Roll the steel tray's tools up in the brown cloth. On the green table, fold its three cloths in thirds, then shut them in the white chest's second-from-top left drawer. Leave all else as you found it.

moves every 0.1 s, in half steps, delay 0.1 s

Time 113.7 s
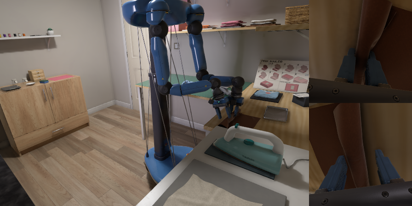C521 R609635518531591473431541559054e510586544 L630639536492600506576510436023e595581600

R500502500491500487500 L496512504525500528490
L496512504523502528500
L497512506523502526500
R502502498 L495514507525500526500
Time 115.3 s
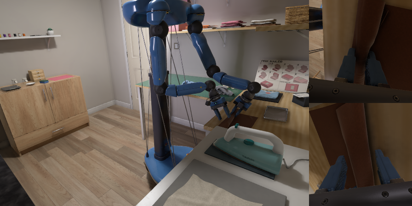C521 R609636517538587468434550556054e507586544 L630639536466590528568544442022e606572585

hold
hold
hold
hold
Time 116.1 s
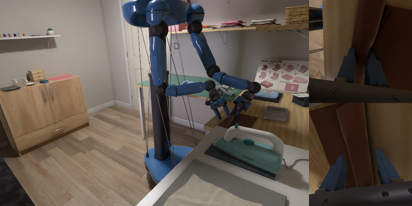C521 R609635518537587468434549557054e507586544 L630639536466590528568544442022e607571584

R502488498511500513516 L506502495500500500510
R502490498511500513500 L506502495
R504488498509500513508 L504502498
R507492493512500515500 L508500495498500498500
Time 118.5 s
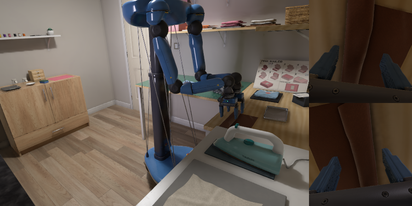C521 R613633514508599493424511564078e532583538 L632633534508599493576490435078e589584607

hold
R498500500500500502486 L500500502500500502487
R492502503502500504500 L495502509
R485502506502500504473 L492502515502500504474
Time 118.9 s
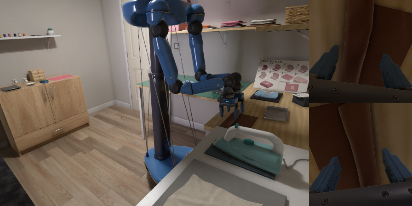C521 R613633514508599493424510564078e532583538 L632633534508600494576490435078e589584607

R481504506504500504500 L488504519505500506500
R481504506505500506462 L490504519505500506462
R483504506505500506500 L490504519505500506500
R483504506505500506478 L490502517505500506478
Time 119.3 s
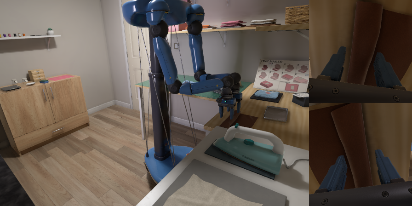C521 R610634515504600496424506565048e530583538 L630634538504600496576494435047e588584609

R481504506505500506500 L490504517505500506500
R483504506505500506500 L490504517505500506500
R488508505 L491510513
R494514505 L495514507
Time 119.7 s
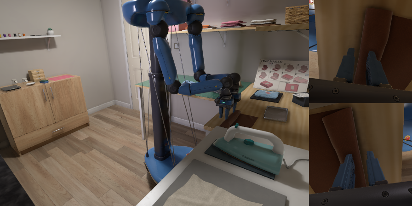C521 R606635516500600500424501565026e529584538 L628635542500600500576500435025e588584611

R496518504 L496518504
R496518502 L496516502
R498512500 L498512500
R498508500 L500508500
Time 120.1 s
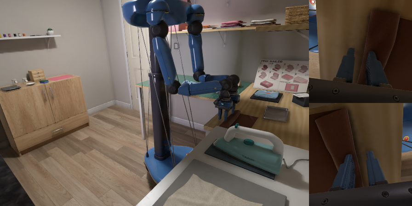C521 R605638517500600500424500565025e528584539 L627639543500600500576500435025e587585612

R500506500 L500506500
R500506500 L500506500
hold
hold
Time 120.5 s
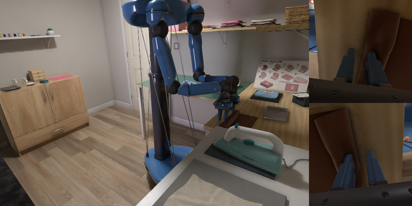C521 R605639517500600500424500565025e528584539 L627640543500600500576500435025e587585612

hold
hold
L500502500
R502502498 L502502498
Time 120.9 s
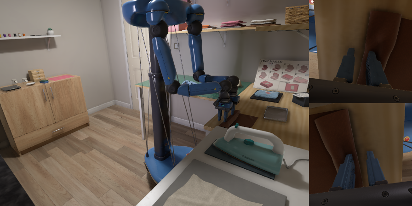C521 R605639517500600500424500565025e528584539 L627640543500600500576500435025e587585612

R507502493 L509502493
R515502488 L515502488
R517502486 L517502486
R516502484 L518502484
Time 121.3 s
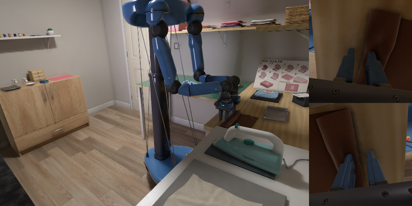C521 R606640516500600500424500565025e529583538 L628640542500600500576500435024e588584611

R516502484 L519502486
R517500486 L517502486
R517502486 L517502486
R517502486 L517502486
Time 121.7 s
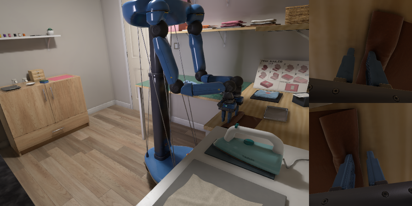C521 R610639513500600500424500565025e533582536 L632640539500600500576500435025e590583607

R517502486 L517502486
R517502486 L517502486
R517502486 L516502484
R516502484 L516502484
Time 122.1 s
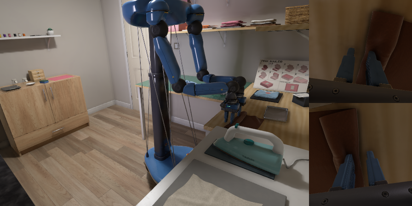C521 R613639510500600500424500565025e538581534 L635640535500600500576500435025e594582603

R516502484 L519502486
R515502488 L517502488
R509502493 L509502493
hold
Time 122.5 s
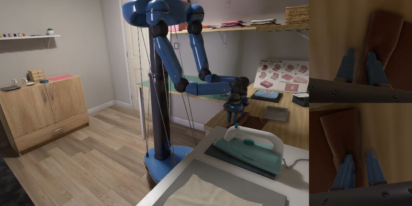C521 R616639507500600500424500565025e541579533 L639640533500600500576500435024e595581600

hold
R504494502500500500507 L500494496502500500508
R506486503500500500515 L499484490502500500515
R509480505 L501480486500500500500
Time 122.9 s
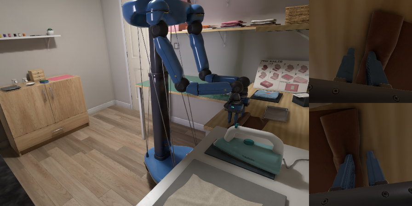C521 R617638507500600500424500565025e542579533 L639639532500600500576500435025e596580599

R509480505500500500521 L501482488498500500525
R510488499498500496500 L505486489498500496500
R513494491495500494510 L511494489495500494509
R515498488493500493500 L515498486493500493500
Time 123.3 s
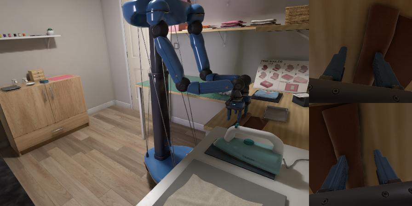C521 R619635507501600499424501565050e542579533 L639636530501600499576499435050e597580598

R517498486493500493510 L517498486493500493510
R515498486493500493500 L515498486495500492500
R513498489495500494500 L515498488495500492500
R507506493498500496500 L507506493
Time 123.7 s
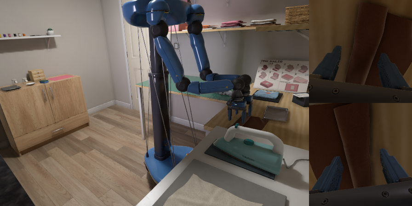C521 R623635504507600494424509564070e543579533 L643635526507600495576491435070e597580597

R502512498 L502512498
R500516500 L500514500
R500516500 L500516500
R500516500 L500516500
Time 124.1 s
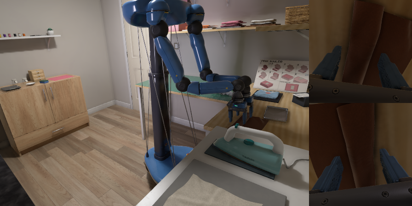C521 R624637504508599493424510564070e543579533 L644637526508599494576490435070e597580597

R500516500 L498516502
R500514500 L498516500
R498514502 L500514500
L500508500
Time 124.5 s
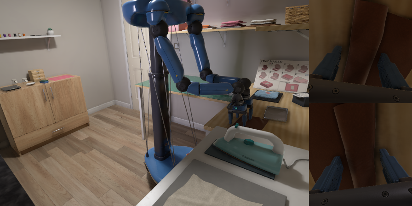C521 R624641503508599493424510564070e543578533 L644641526508599494576490435070e597580597

R500502500
hold
R500500500
R498500500500500500496 L500500500498500500496
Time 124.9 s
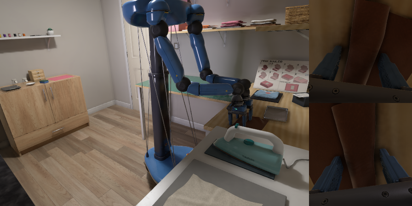C521 R624642504508599493424510564070e543578533 L644642526508599494576490435070e597580597

hold
R500500500500500500496 L500500500500500500496
hold
R500500500500500500496
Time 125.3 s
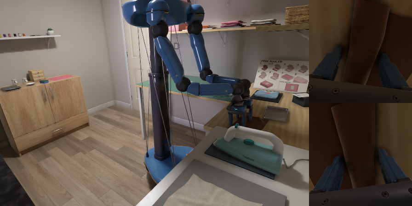C521 R624642504508599493424510564066e543579533 L644642526508599493576490435070e597580597

hold
R500500500500500500496
R500500500500500500495 L500500502500500500496
hold
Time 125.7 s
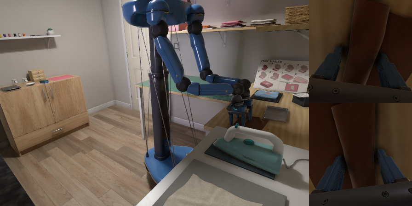C521 R624642503508599493424510564058e543578533 L644643526508599493576490435066e597580597

L500498500500500500496
hold
L500500500500500500495
R500500500500500500496
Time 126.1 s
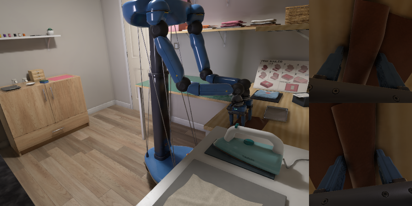C521 R624642503508599493424510564058e543578533 L644642526508599493576490435062e597580597

hold
R500500502500500500497 L498500500500500500496
hold
hold
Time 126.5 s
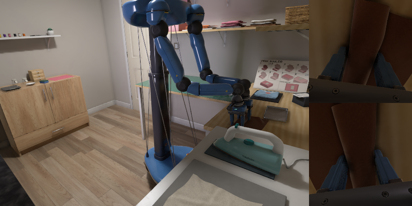C521 R624642504508599493424510564051e543578533 L644643526508599493576490435053e597580597

hold
R498500500500500500496 L500498500500500500496
hold
R500500500500500500497 L500500500500500500496
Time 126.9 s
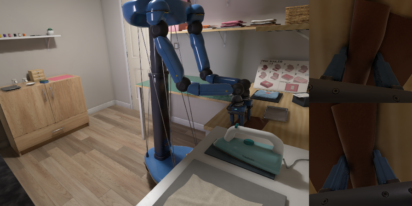C521 R623642504508599493424510564047e543579533 L644642526508599493576490435049e597580597

hold
L500500500500500500497
hold
R500498500500500500496 L500500500500500500496
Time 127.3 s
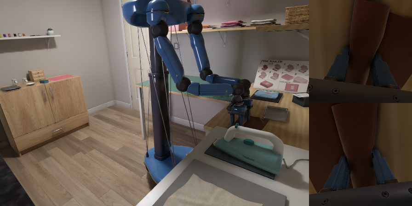C521 R624643504508599493424510564044e543578533 L644643526508599493576490435042e597580597

hold
R500500500500500500497 L500500500500500500497
hold
hold
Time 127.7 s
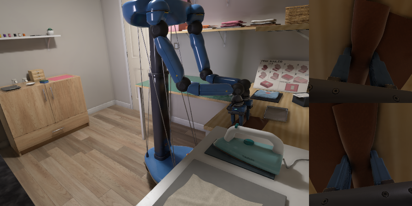C521 R624642504508599493424510564037e543578533 L644643526508599493576490435036e597580597

hold
hold
hold
hold
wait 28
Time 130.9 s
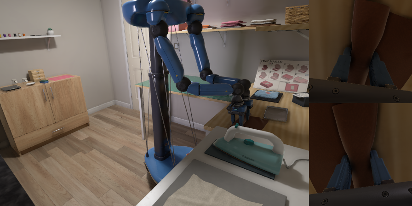C521 R624642504508599493424510564037e543578533 L644643526508599493576490435036e597580597

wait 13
R500500500500500500496 L500500500500500500496
hold
R500500500500500500496 L500500500500500500496
L500500500500500500505
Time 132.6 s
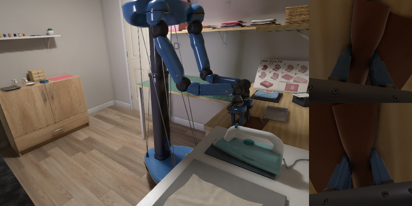C521 R624643504508599493424510564037e543578533 L644643526508599493576490435035e597580597

R500500500500500500497
hold
hold
hold
hold
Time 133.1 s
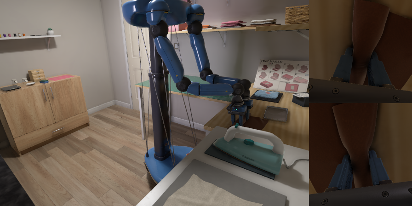C521 R624643504508599493424510565031e543578533 L644643526508599493576490435031e597580597

hold
R500500500500500500496 L500500500500500500505
hold
R498500500500500500497
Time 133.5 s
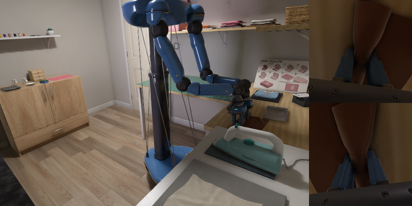C521 R624642504508599493424510565028e543578533 L644643526508600493575490435028e597580597

hold
hold
R500502500500500500496 L500500500500500500505
R500500500500500500505
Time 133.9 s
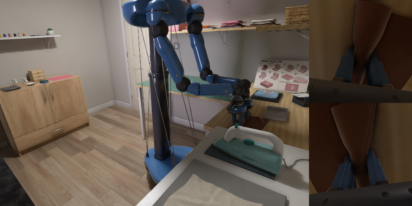C521 R624643503508599493425511565026e543578533 L644643526507600493575490435026e597580597

R498500500500500500505 L500500500500498500505
hold
L502500500
hold
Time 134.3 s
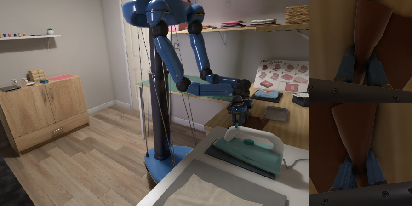C521 R624643503508599493425511565025e543578533 L643643526507600494575490435025e597580597

hold
hold
hold
hold
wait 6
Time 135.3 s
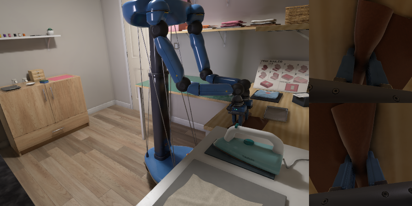C521 R624643503508599493425511565025e543578533 L643643526507600494575491435025e597580597

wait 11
R484500516507498511500 L487500511507500507500
R469500527516498520500 L472498523516500518500
R465500532521498524500 L469498527518498522500
R465498530521498524500 L469500527520498522500
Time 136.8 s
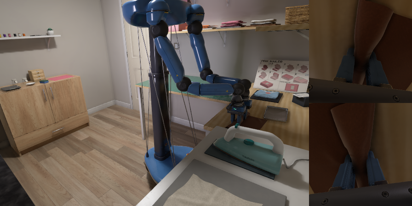C521 R621643506501600498424502565025e544578532 L640643528501600499575499434025e598579596

R467498530521498524500 L470498525521498524500
R467496528523498524500 L472496525521498524500
R469494527523498524500 L474494523520500522500
R470496525521500526500 L476494521520500522500
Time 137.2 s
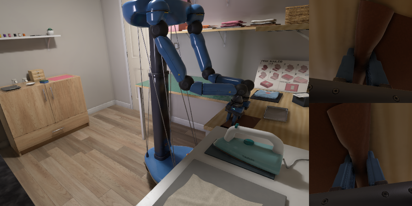C521 R613642512482597515426477563025e549575530 L633642535481597516573525437025e601577592

R472494523521498526500 L478494520520498522500
R474494521523498524500 L478494518520498522500
R478494518523498524500 L482496516520498522500
R482494516521498524500 L485496514520498522500
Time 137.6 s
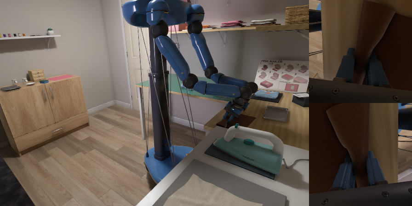C521 R608641516468590528432457559025e554572527 L628641539467590528568544441025e604574588

R485494514521500524500 L489496511518500522500
R489494511520500522510 L493498507518500520510
R494496505513498513500 L498498502511498513500
R500496500507498505506 L502498498504498504506
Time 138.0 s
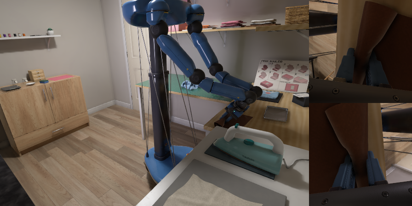C521 R606640519453579540441438552025e564564523 L625640541453578541559562449025e611567579

R504498498 L504502498
R506502495 L506504497
R511502491496500496490 L513502491498500496503
R517502486493500493503 L517500486495500494505
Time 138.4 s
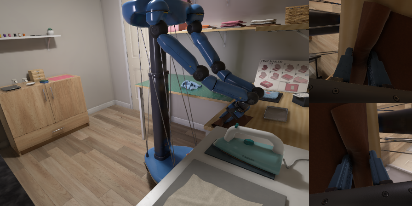C521 R606639518451577542442436550026e568560521 L626639541451577542558564450030e613564577

R517500486493500491500 L515500486493500491500
R513500489491500491512 L513502489491500489506
R511502491491500489500 L511502491491500489500
R511502491491500489513 L511502491491500489503
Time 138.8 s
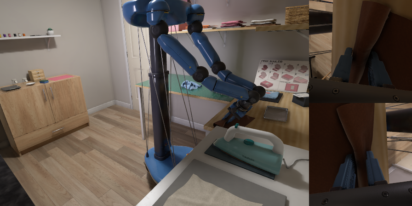C521 R609639516455581538438442553026e566562521 L629639538456581538562558447036e612565578

R515500488491500487500 L513502489491500489500
R515500488489500487503 L515502488489500487503
R515498488489500487500 L515498488489500487500
R513496489488500485507 L511496489488500485507
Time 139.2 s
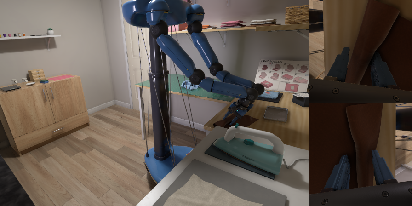C521 R612640513464589530433453557042e561567524 L633640535465588530567547442042e609569582

R507490493486500483500 L507490491484500484500
R504484496482500480507 L504484498482500480507
R502480498482500480500 L504480500484500480500
R500482500482500480505 L500482500484500480505
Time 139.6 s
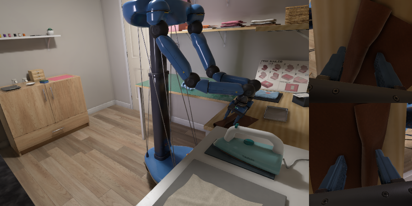C521 R614638512475595521428468561056e554572527 L634638534475595521572532438056e605574588

R494488505482500480500 L494488505482500480500
R487494511484500480504 L485494512482500480504
R482496516484500480500 L482496516484500480500
R480496516482500480505 L480496516484500480505
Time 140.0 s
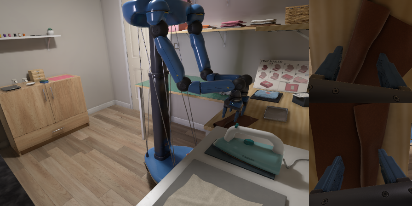C521 R613635513491599508424488564065e542579533 L633635535491599508575512436065e596580598

R480496518482500480500 L480496516482500480500
R484496516484500482500 L484496516482500482500
R491496509491500489500 L491496509491500489500
L498498502498500496500
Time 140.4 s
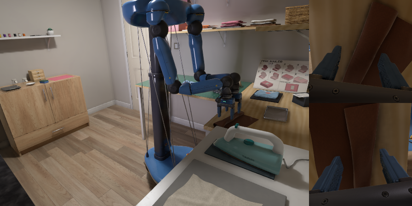C521 R609634516506600494424508565070e528584539 L629634538506600494576492435070e587585611

R502502498500500500500
hold
hold
hold
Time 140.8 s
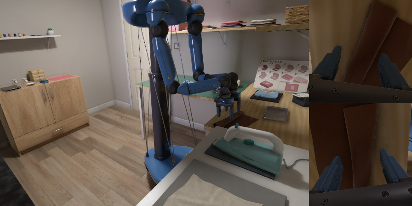C521 R609634516508599493424510565070e527584540 L629634538508599493576490435070e586585612

R496498502
L498500500
hold
hold
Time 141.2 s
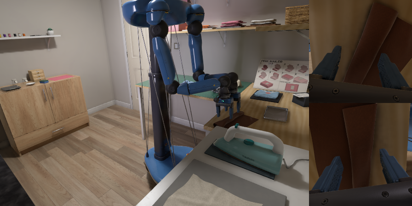C521 R608633517508599493424510565070e527584540 L629634539508599493576490435070e586585612

hold
R500498500 L521498512493504509505
L542496522486508520510
L549496527484508524500
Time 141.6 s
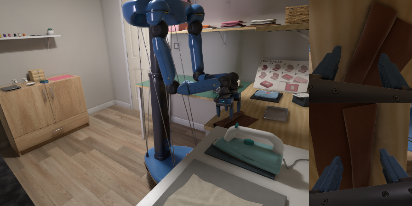C521 R608633517508599493424510565070e527584540 L630634539505600491575491435070e587585613

L549498527484508524515
L547498525484510524500
L544500522486510522500
L538504518486508522503
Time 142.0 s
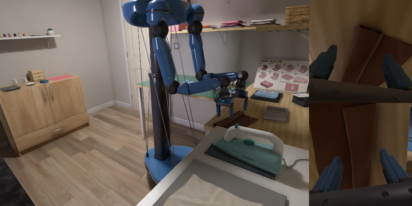C521 R608633517508599493424510565070e527584540 L641633545485597479572496430085e593584613

L534508515484508520506
L532512515484508520500
L530514513486508520503
L530512513486508520500
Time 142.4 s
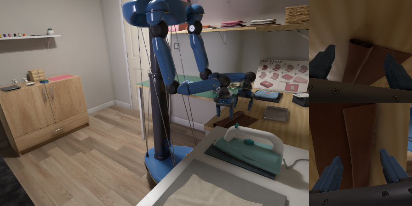C521 R608633517508599493424510565070e527584540 L649635549469590470567499426091e601582611

L527512511486508520500
L517508506491504511500
hold
L498498500500500500500
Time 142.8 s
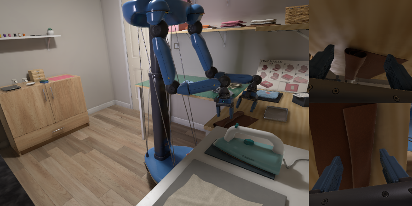C521 R608633517508599493424510565070e527584540 L655638551455582463563500423094e610579609

L498498500
hold
L500498498502500498497
L491494493507498489500
